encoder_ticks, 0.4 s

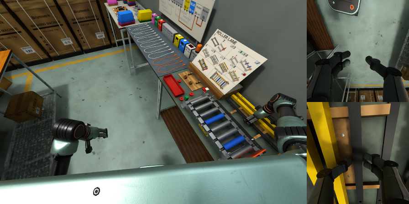R joints 24 50 34 47 -75 -150, 393 -695 16, 0 0 -100, -33 94 0, 25, tips 0 -21 145, 12 21 146, -12 21 146. L joints -19 19 140 17 -107 -66, 330 271 129, 21 0 -98, -15 99 -3, 36, tips 0 27 145, 12 -26 146, -12 -26 147. Torso joints 891. Base. Camera 122 -5 731, 56 -5 -83, -8 -100 0
2319,2615,2433,2580,1199,336,25,0,-21,145,12,21,146,-12,21,146,1828,2265,3641,2239,835,1298,36,0,27,145,12,-26,146,-12,-26,147,891,0,0,2048

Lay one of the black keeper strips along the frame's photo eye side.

2315,2615,2438,2582,1200,339,31,0,-25,146,12,23,147,-12,24,147,1828,2266,3642,2240,835,1299,36,0,27,145,12,-26,146,-12,-26,147,891,0,0,2048
